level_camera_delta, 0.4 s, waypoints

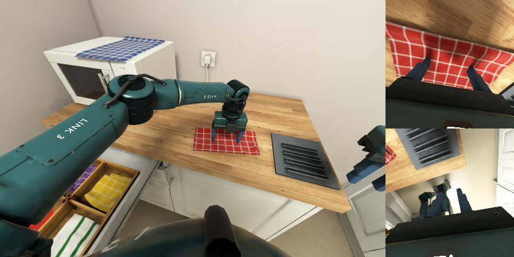R 366 281 150, 0 100 0, 93 0 -38, 34. L 134 421 404, 0 100 0, 100 0 -9, 90. Base. Head 8 42. Camera 585, 0 67 74, 100 0 0

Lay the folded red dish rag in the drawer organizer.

R500501501500500500500 L499503500500500501495 B500500500 E501500
